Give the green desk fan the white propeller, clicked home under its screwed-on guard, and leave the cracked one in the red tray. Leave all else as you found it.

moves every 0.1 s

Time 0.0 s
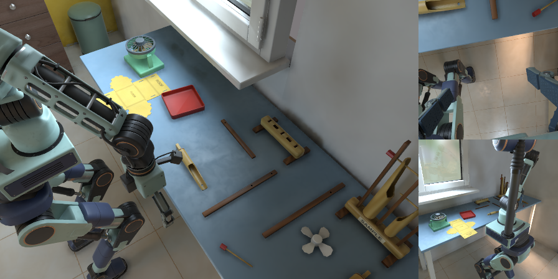C551 R469689353500600501564501423138e400566366

hold
R501499508500502500500
R502497520499506500500
R503495535499510499500
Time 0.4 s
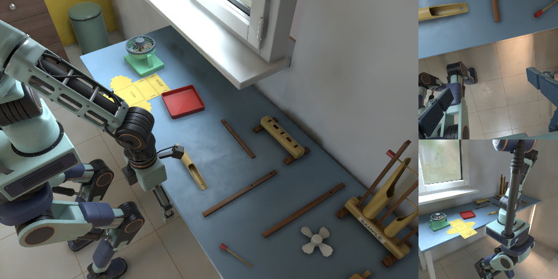C551 R470688358500600500559500419138e400565369

R503494547500513499500
R502494553500516500500
R501494555500518500500
R500493555501519500500
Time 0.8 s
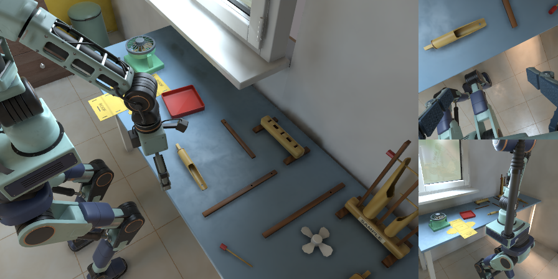C551 R470686382500600499536499407138e400561381

R498493555501519500500
R497493555501520500500
R496493556501521500460
R495493554501522500460
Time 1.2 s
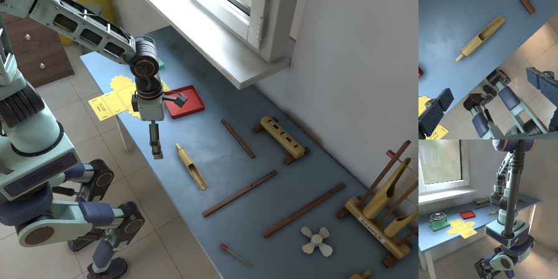C551 R468682406500600499506499400138e399559392

R494494554502522500460
R494493555502522499500e500499511
R493493555501523500500
R491494554501523500500
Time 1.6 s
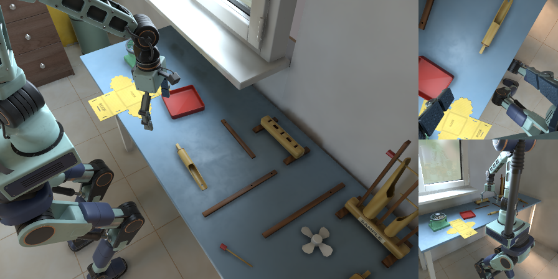C551 R464679430500600499471499404134e399558398

R490495554501523500500
R489494554501524500460
R489494554502524500460
R489494554502523500468
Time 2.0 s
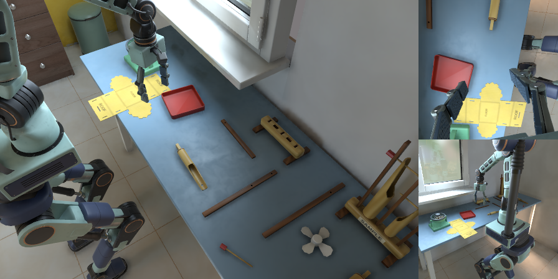C551 R458677454500600499440499420080e402559403

R488495553501524500500
R487495553501524500500
R486495553501523500500e516507517
R486495553501523500500e517509519
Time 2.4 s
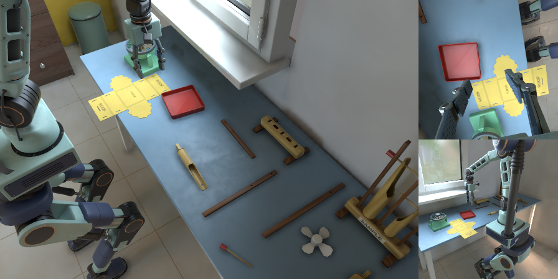C551 R452674477500600499416499446070e409562411

R486496553501522500500e515510523
R485497554501522500500e513510527
R484497553501522499500e511511529
R484498553501521500500
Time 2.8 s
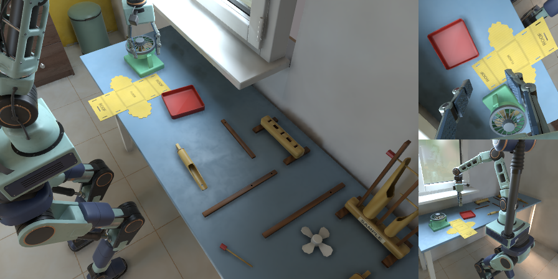C551 R445673500500600499403500477070e415567423

R484498553501520500500
R485499553501519500500
R483500553502518500500e495515540
R485503550501517500500e485514542
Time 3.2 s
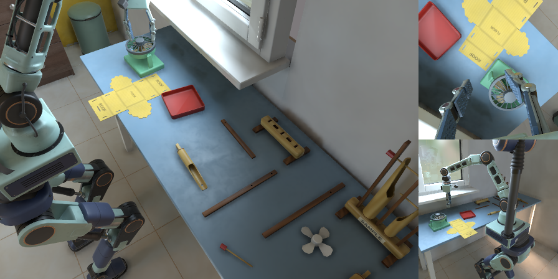C551 R437673523499600499400499505070e417574441

R485504547501515500500e473514546
R487505544501512499500e466515544
R487505539501507499500e471517538
R490508532e482517529
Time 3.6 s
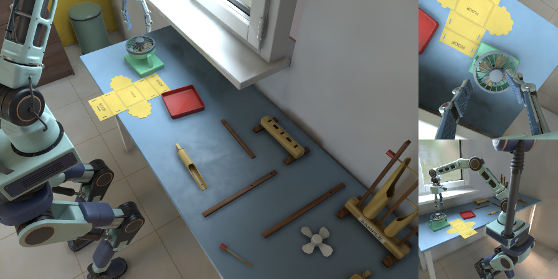C551 R431676541500600499402500520070e404582460

R494510523e490515520
R496508515501500500500e495510512
R498504506
hold
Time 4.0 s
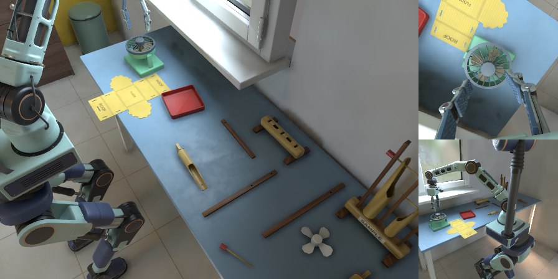C551 R430678547500600499402500520070e402587466

hold
hold
R499508497500500500484
R497516494e495498500
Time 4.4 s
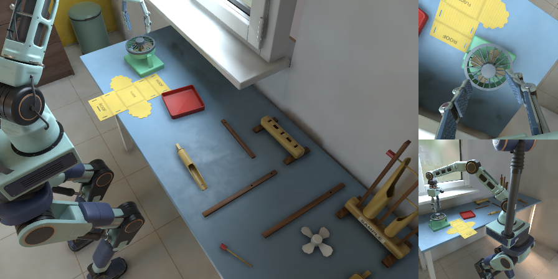C551 R430680546500600500402500520070e402587466

R498523496e490502505
R499525499e489506509
R500523500
R500516500
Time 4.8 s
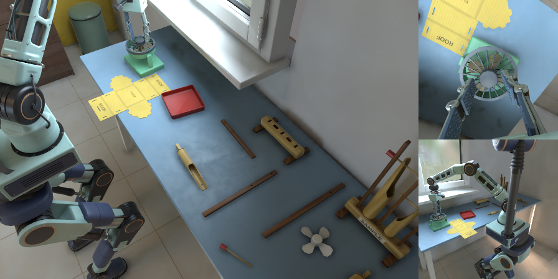C551 R429691545500600499402500520054e398588469

R500508500
R500503501
R500501500
R500501500
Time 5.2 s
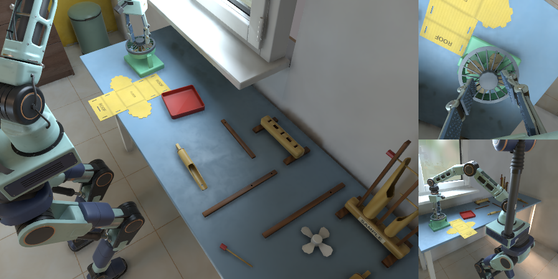C551 R429692545500600500402500520054e398589469

hold
R500500500500500500473
hold
hold
hold
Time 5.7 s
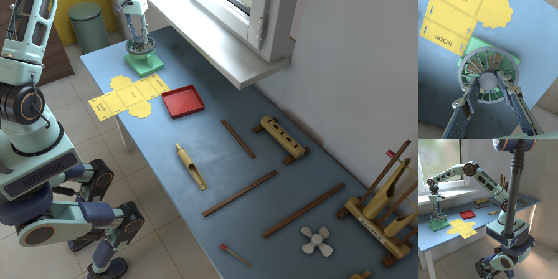C551 R429692545500600500402500520037e398589469

hold
hold
hold
hold
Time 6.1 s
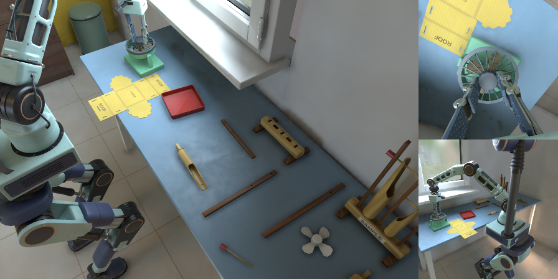C551 R429692545499600500402500521035e398589469

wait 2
R501501500
R501502500e495501502
R501502500500494499500e493501502
R501502500500488499500
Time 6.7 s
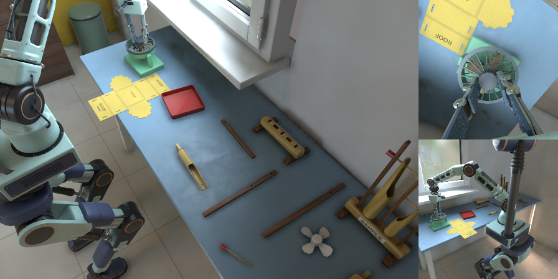C551 R429692545500600500401500515035e397589470

R501502500500481500500
R501502500500475499500
R501502500500468499500
R501502500500462499500
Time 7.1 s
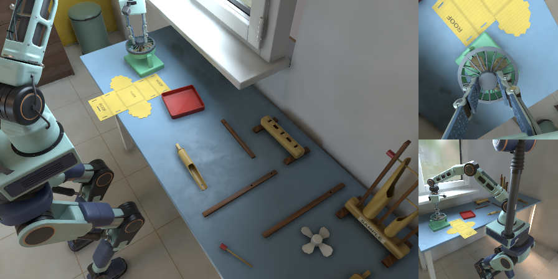C551 R429692545499600500403499474035e399589469

R501502500500455499500
R501502500500449499500
R502502500500448499500
R502502500500448499500
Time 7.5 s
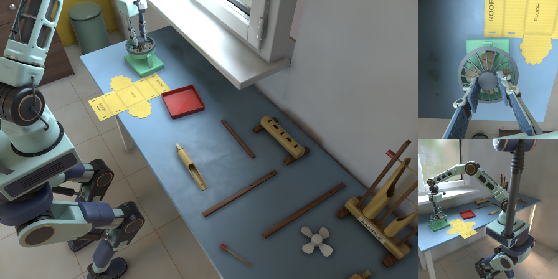C551 R429692545499600500446499416035e404589467

R502502500500447499500
R502502500500447499500
R502502500500447499500
R502502500500447499500
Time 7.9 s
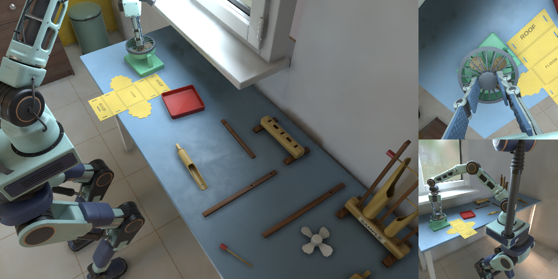C551 R429692545500600499523500403035e408590466

R502502500500448499500
R502502500500447500500
R502502500500447500500e516504495
R502502501500447499500
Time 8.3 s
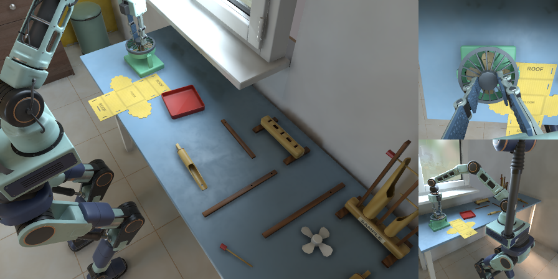C551 R429692545500600500586500448035e414591464

R502502501500448499500
R502502501500448499500
R502502501500447499500
R502502501500447499500
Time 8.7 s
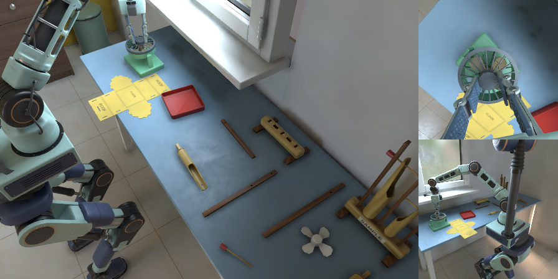C551 R429692545499600500597501524035e419592462

R502502501500447499500
R502502501500447499500e514508496
R502502501500448499500
R501502501500448499500
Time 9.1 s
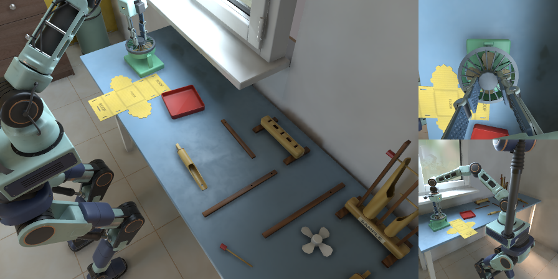C551 R429692545499600500551501586035e424596461

R501502500500447499500
R501502500500447499500
R501502500500447499500
R501502500500447499500e513510496
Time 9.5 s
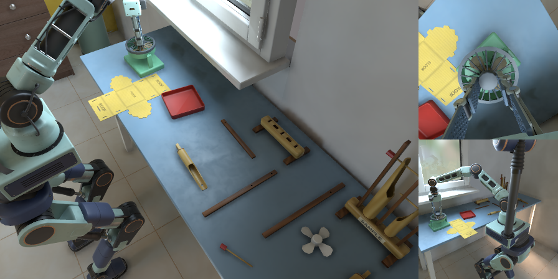C551 R429692545500600500474500597035e428599460

R502502500500447500500
R502502500500449500500
R502502500500456500500
R502502499500465500516e510511498
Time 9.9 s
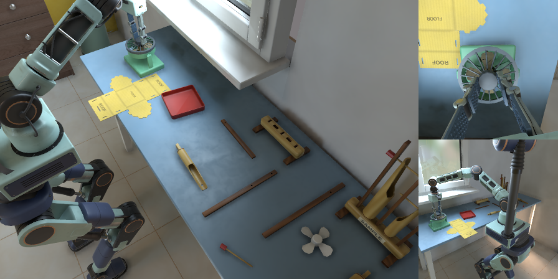C551 R429691545500600500418500557035e433602459

R502502499500480500500
hold
hold
hold
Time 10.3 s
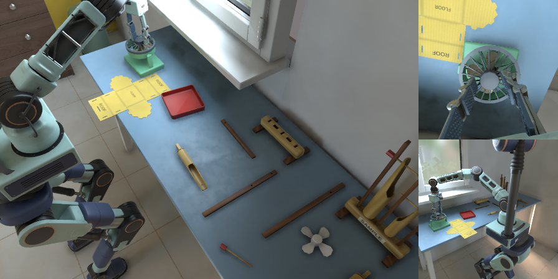C551 R429692545499600500412499548051e435605458

hold
R499500500500516500500
R499500500500534500500
R500501501500545500500
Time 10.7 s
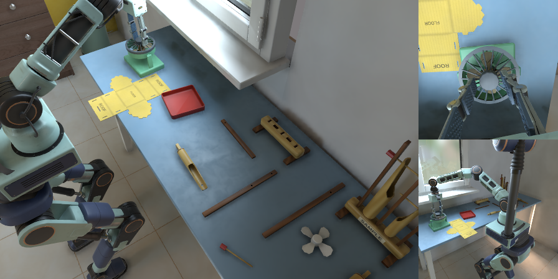C551 R429692545500600500433500574052e433603458

R500500501500550500500e492493503
R501500500500552500500
R500500500500553500500
R500500500500553500500
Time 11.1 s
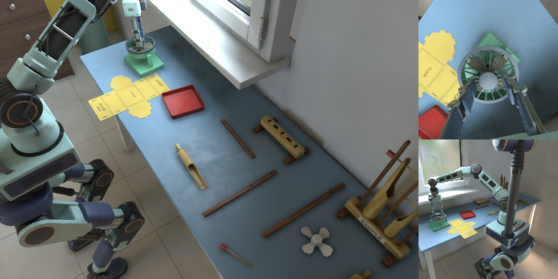C551 R429692545500600500505500600052e429599460

R500500501501554500500
R500500501501553500500
R499500500500553500500e491494503
R499500500500553501500
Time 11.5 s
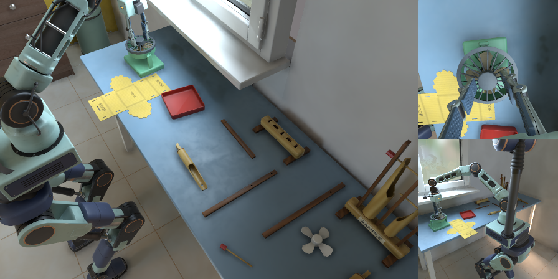C551 R429692545500600500576500565052e424596461

R500500500501552500500
R500500500500553500500
R500500500500553500500
R501500500500553500500
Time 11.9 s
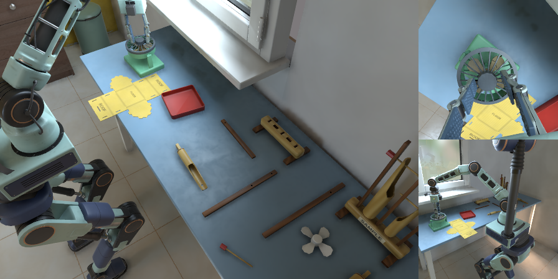C551 R429692545500600500600500490052e419593462

R500500500501553500500
R500500501501552500500
R500500500500551501500e491497503
R500500500500544501500
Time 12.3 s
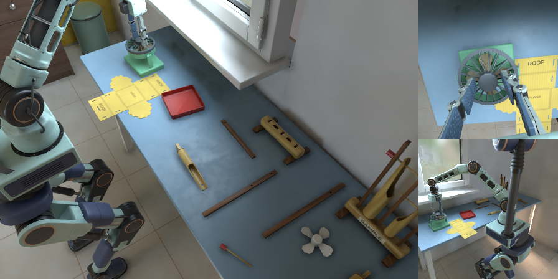C551 R429692545500600500564500423052e414591464

R500500500500535500500
R499500500500522500500
R500500500500511500500
R501500500500504500500
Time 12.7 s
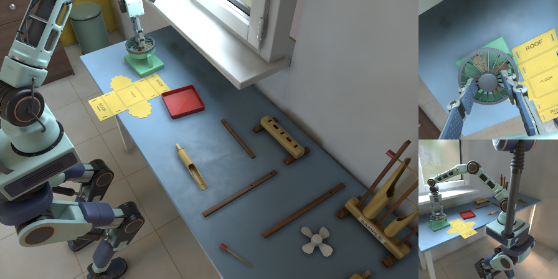C551 R429692545500600500539500408052e412590465

hold
hold
R499500500500500500475
hold
hold
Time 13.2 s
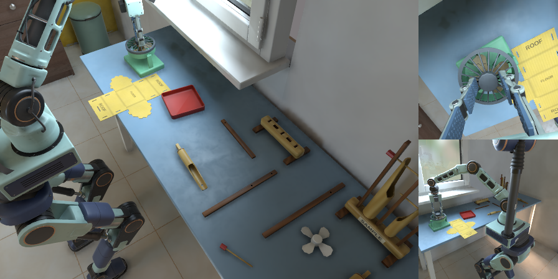C551 R429692545500600500539500408041e412590465

hold
hold
hold
hold
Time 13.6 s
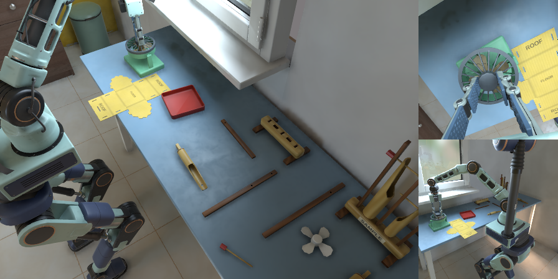C551 R429692545500600500539500408035e412590465

hold
R501500500500486500500
R501500500500471500500
R501500500500460499500
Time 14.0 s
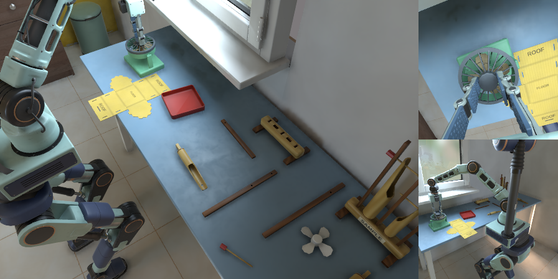C551 R429692545500600500558500418035e413590464

R501500499500452499500
R501500499500449499500e514505496
R501500499499449499500
R501500499499448499500
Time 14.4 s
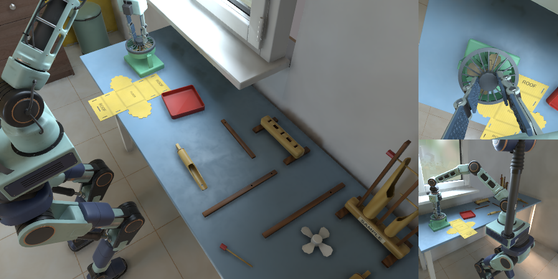C551 R429692545500600501598501480035e418592462

R502501499499448499500
R502501499499448499500
R502501499499448499500
R502501499500448498500e512507497
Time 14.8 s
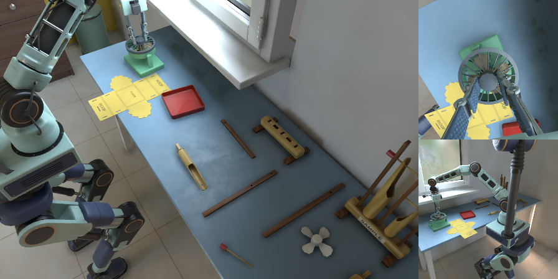C551 R429691545499600500583501556035e423595461

R502501499500448498500
R503501499500447499500
R503501499500448499500
R503501499500448499500
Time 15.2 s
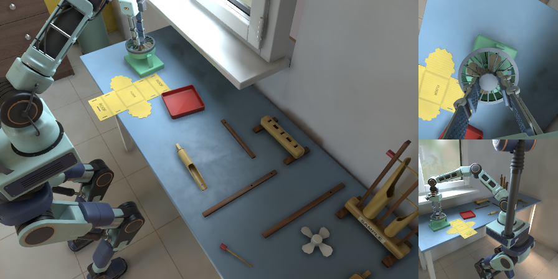C551 R428691545499600500518500598035e428598460

R503501500500448499500
R503501500500448499500e512510497
R503501500500449499500
R503501500500448499500
